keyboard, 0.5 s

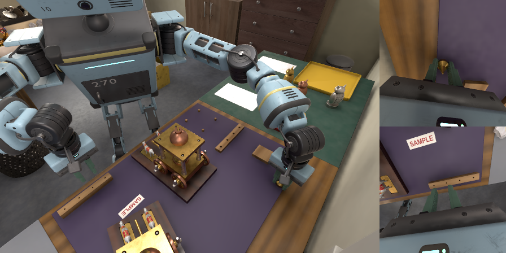R -322 516 335, 1 100 1, -65 2 -76, 26. L 280 613 350, 0 100 0, -65 0 76, 24. Base. Camera 1399, -2 70 71, 100 3 0

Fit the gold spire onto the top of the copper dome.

L> a16 r22 w3 e1 x24
